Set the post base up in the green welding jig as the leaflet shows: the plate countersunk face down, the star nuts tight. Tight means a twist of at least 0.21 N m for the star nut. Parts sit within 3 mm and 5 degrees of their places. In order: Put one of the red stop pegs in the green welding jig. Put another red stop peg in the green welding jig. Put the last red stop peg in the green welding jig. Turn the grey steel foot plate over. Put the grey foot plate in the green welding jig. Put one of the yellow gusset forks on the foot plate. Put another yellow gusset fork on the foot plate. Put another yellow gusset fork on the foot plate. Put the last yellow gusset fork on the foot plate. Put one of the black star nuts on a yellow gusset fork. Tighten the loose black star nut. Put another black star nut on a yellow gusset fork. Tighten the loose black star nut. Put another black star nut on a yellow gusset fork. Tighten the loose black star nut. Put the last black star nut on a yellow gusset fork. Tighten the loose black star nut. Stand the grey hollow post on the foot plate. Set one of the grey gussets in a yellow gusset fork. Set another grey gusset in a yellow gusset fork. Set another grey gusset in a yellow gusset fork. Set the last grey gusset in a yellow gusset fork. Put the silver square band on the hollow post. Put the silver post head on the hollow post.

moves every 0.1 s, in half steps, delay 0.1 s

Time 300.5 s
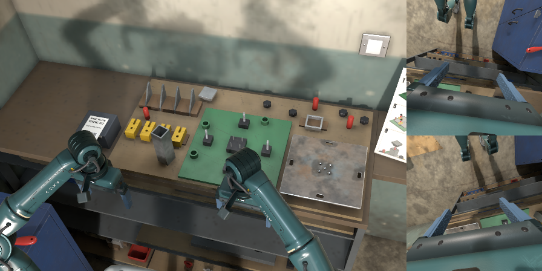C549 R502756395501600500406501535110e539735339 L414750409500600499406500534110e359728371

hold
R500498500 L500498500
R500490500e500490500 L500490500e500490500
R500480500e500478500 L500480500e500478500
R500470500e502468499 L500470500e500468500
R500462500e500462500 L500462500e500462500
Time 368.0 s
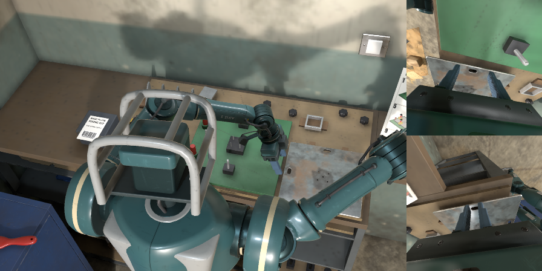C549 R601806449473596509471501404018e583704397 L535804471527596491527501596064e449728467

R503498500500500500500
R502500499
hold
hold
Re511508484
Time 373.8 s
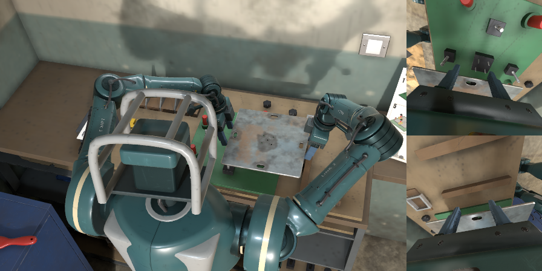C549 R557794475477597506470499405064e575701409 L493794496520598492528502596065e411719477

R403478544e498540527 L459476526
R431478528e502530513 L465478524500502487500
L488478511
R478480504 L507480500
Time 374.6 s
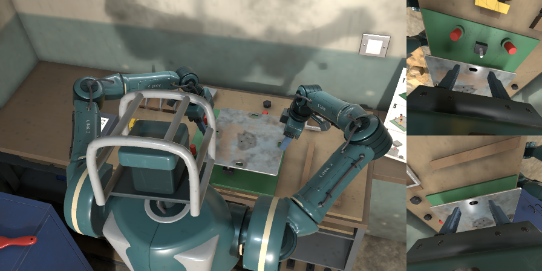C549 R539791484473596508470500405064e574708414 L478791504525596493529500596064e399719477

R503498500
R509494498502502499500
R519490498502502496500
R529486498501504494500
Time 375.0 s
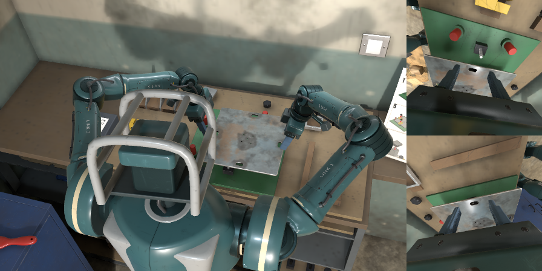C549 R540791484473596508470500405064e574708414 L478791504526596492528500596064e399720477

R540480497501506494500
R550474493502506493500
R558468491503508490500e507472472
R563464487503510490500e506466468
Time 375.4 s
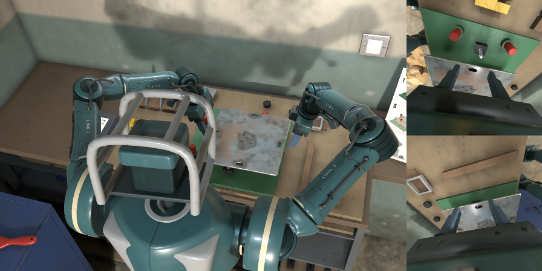C549 R548787483477597511466502406064e576705410 L478791504526596492528500596064e399720477

R571458484503512490500e509468463
R577456479504512489500e512470456
R583452474504514489500e511470452
R586448468503516490500e512472446
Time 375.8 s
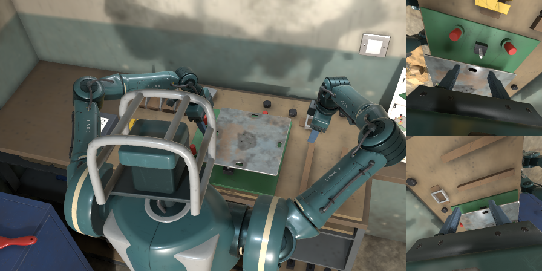C549 R561779481485598514460507409064e578698402 L478791504526596492528500596064e399720477

R587446459503516490500e511472439
R588448451504518492500e510474434
R586448445505520494500e511478432
R583450440505520496500e510484427
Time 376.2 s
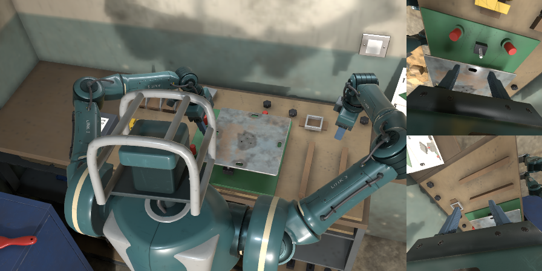C549 R582767471494598519449513415064e581692389 L478791504526596492528500596064e399720477

R579456435505520496500e512492426
R572464430504520499500e510498424
R566470428505520504500e508502424
R556478425505518506500e509512426
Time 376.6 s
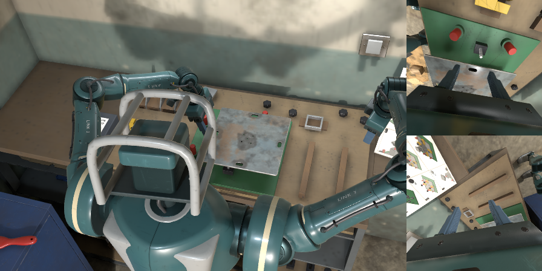C549 R599757457499597524437518424064e583690372 L478791504526596492528500596064e399719477

R547486427504516509500e509520426
R538496431506514511500
R527504437504512512500
R517512442505510514500
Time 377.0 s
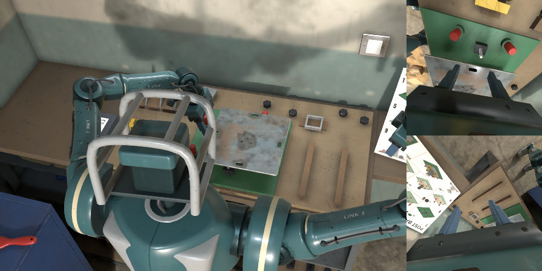C549 R609754442496596529427517434064e585695356 L478791504526596492528500596064e399719477

R507520452506508515500
R497526462506504518500e510552457
R487528472504500519500e511556469
R480530483504496519500e512560476
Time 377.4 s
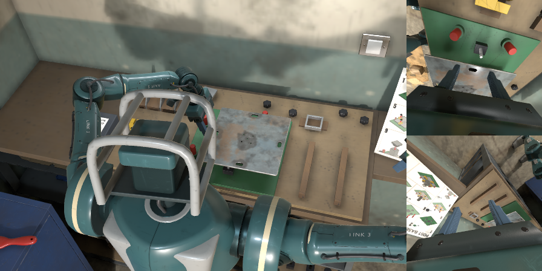C549 R611758431486593534422511439064e587705344 L478791504526596492528500596064e399719477

R472530493506494518500e512558486
R468532501504490515500e512556496
R466534505501488512500e511556502
R466536508500486510500e512554509
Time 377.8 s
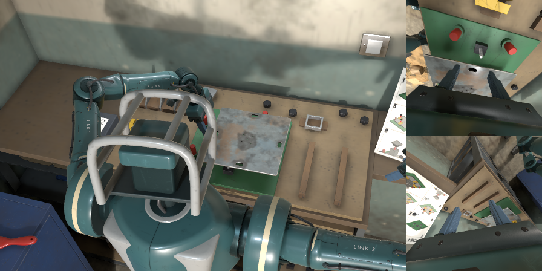C549 R605765429473589536424503435064e589717341 L478791504526596492528500596064e399720477

R467534510498484507500e512548516
R466532515497482502500e514542525
R466528521497480500500e511536527
R464524522496480498500e510532533
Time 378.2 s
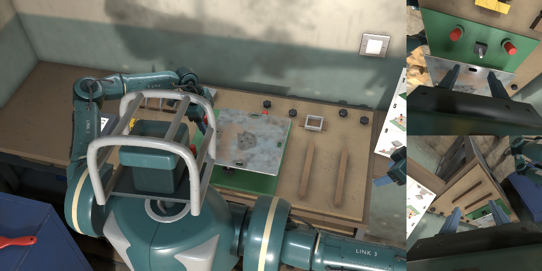C549 R598772432464588532432499427064e592728344 L478791504526596492528500596064e399720477

R467518523496480498500e508528534
R467512523496480495500e509522536
R470508523498480494500e507510535 Le502498499
R471506522497480492500e507506535
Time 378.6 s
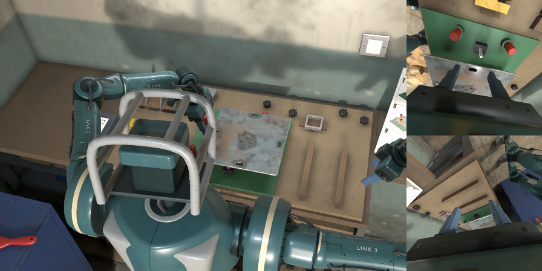C549 R591776436462589525442498418064e594734351 L478791504526596492528500596064e399719477

R474502522497482492500e505502536 Le502500499
R476500521497482492500e505502536
R482496519497484490500e504500532
R484496515497486490500e505492526
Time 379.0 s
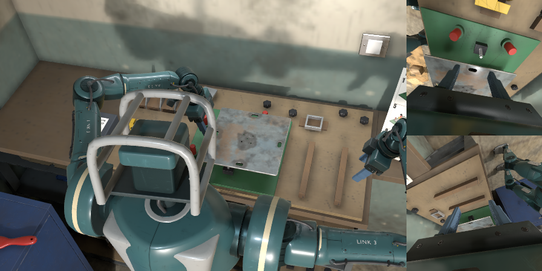C549 R585777441464592517455499411064e595735358 L478791504526596492528500596064e399719477

R485494514498488491500
R488494511498490491500
R490496510497490492500
R493496510498492494500e502492516
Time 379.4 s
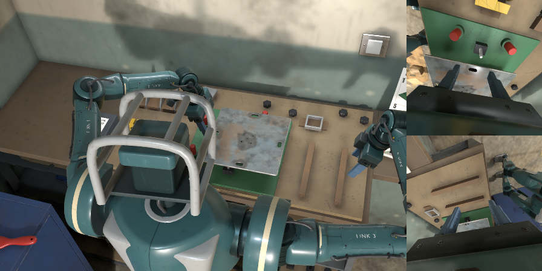C549 R581776445470595511465500406064e595734364 L478791504526596492528500596064e399719477

R496496508499494496500e502490513
R498496504499496496500e500494507
R497498502e501498504
Re501498504
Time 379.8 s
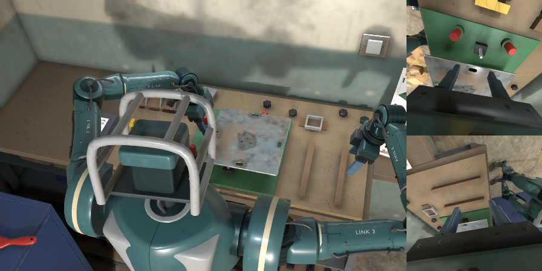C549 R580775446473596509470500405064e595732367 L478791504526596492528500596064e399719477

R500500500500498500500
hold
hold
R485506514 L488502504
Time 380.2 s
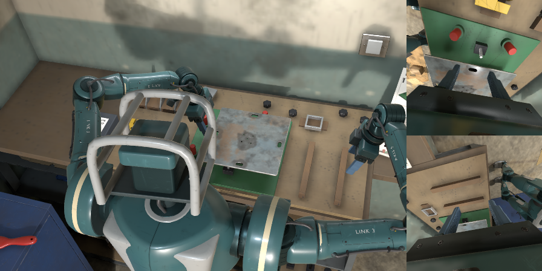C549 R580775446473596508471500404064e595732367 L478791504526596492528500596064e399719477

R470514530 L477504510497502500500
R452524549 L480506507
R437530563
R429534569
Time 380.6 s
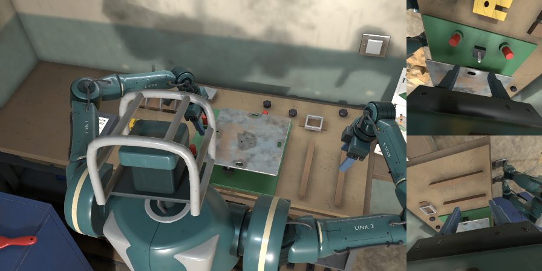C549 R576777451473596508471500404064e595733373 L475792506526596491529501596064e397720477

R429534572
R427534573500502500500e477508585
R426534574e471508585
R427532573500500500500e466512581
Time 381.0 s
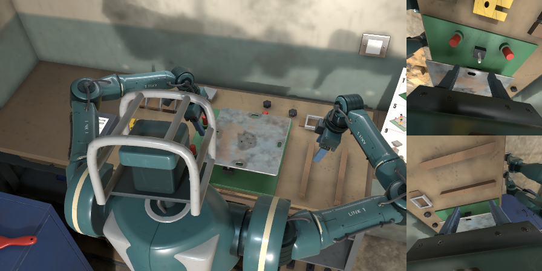C549 R559785468473596508470499405064e591736390 L475792506526596491529501596064e397720477

R434532565e464512572
R447524553
R462516536
R480508517
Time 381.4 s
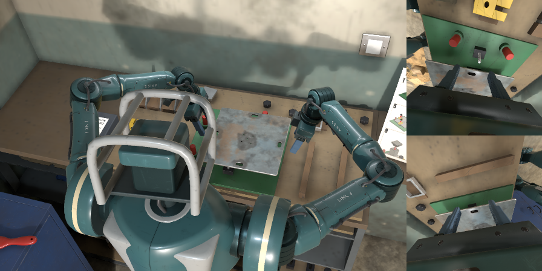C549 R546791480473596507470499404064e584738406 L475792506526596491529501596064e397720477

R495504506
hold
hold
R500514497 L502512499
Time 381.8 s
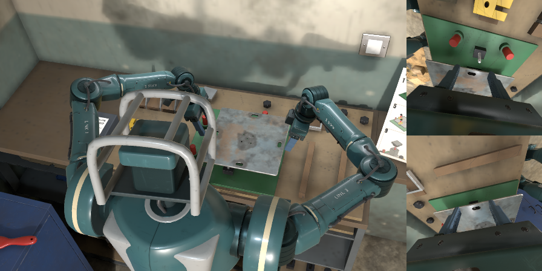C549 R542793484473596508470499405064e582738409 L475792506526596491529501596064e397720477

R500528497 L503526498502498499500
R499534498 L505534496
R497532502 L505534496
R494530502 L506528498
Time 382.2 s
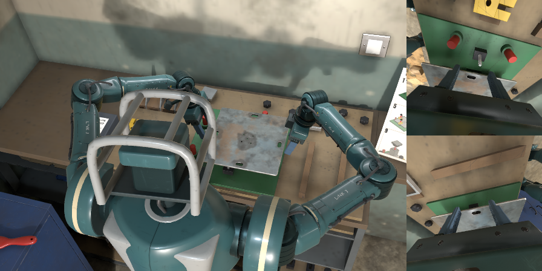C549 R542797484473596508470499404064e582740409 L476796505526596492528501596064e397722477

R496524501 L503522498
R498512501 L502510499
L502504499
hold
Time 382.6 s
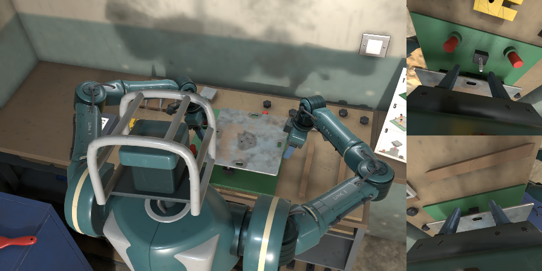C549 R541802484473596508470499404064e582743409 L476801505526596492528501596064e398724478

hold
hold
R496500501 L504500499
R490500503 L510500497
R485500504 L514500495
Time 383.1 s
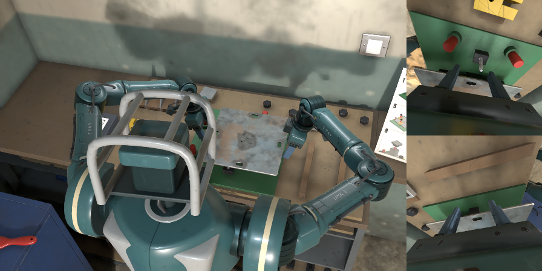C549 R541802484473596508470500404064e582743409 L477801505526596492528500596064e399724478

R484500505 L518500494
R478500507 L524500492
R472500509 L528500491
R467500510 L533500487
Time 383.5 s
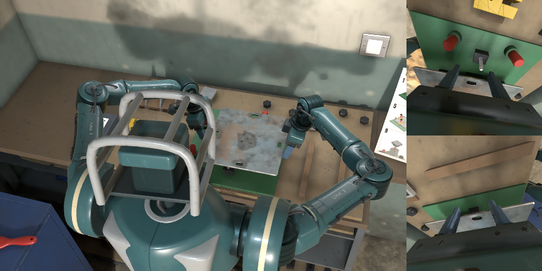C549 R541802484475597507470499405064e581742410 L477801505524597492528501596064e400724478

R464500512 L538500487
R461500512
L539500485
hold
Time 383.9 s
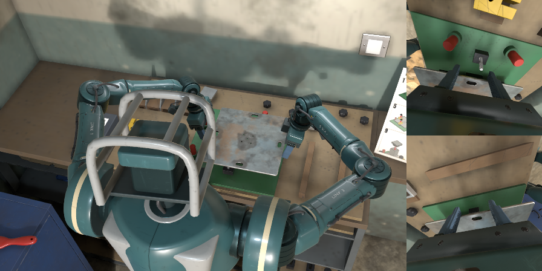C549 R541802484477597506470499405065e580742411 L477801505522597493528501596064e401724478

hold
R461488512 L540488487
R460474513 L539474488
R452460519 L530462493
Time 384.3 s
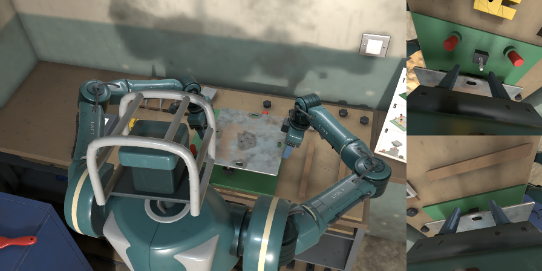C549 R541802484478597506470499405065e580742411 L477801505522597493528501596065e401724478

R440450523 L519450498
R426456528 L505456504
R420470530 L499470506
R426482531 L505482506
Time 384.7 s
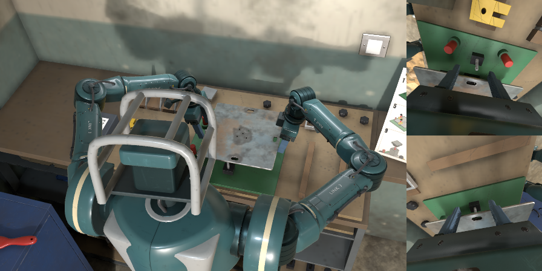C549 R536798487479598505470498405065e578740414 L472797508521598492528502596065e399722477

R434486525 L514486502
R446484515 L525484493
hold
hold
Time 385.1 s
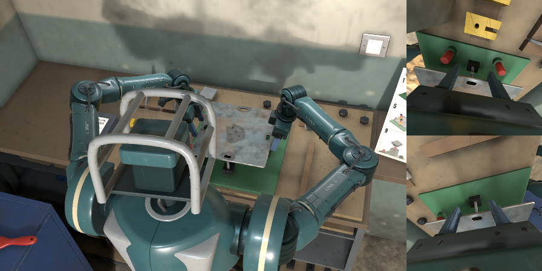C549 R532799490479598505470498405065e574741419 L468799511521598492529502596065e395723477

hold
R459482509 L538480484
R459488509 L538484484
R459490506510500513500 L538486484500500487500
R460488507 L538488484
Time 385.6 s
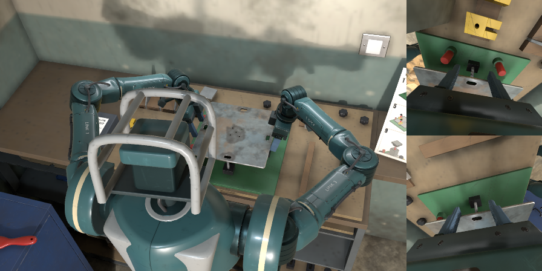C549 R532800490479598505470498405065e574741419 L468799511521598492528502596065e395723477

R459488509 L538488484
R460490510507500512500 L538490484
R460490510 L538490484
R460488510 L538488484
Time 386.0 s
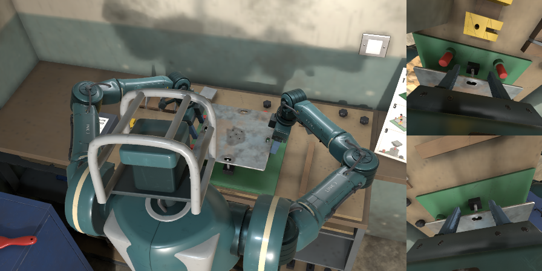C549 R531802490479597506470499405065e575742418 L468801510520598493529501596065e396724477

R459488509 L538488484
R459488509 L538490484
R460488510 L538490484
R458488511 L538488487
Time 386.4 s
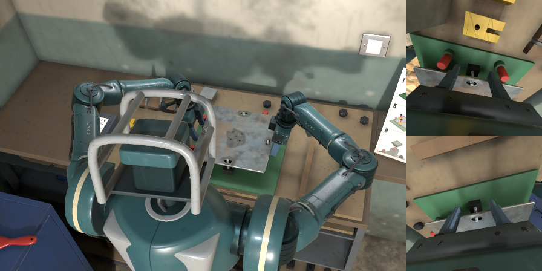C549 R532805490479598506470499405065e574744418 L468804510520598493529501596065e396725477

R460488510 L538488487
R460488510 L538490484
R460488510 L538490484
R460488510 L539488485
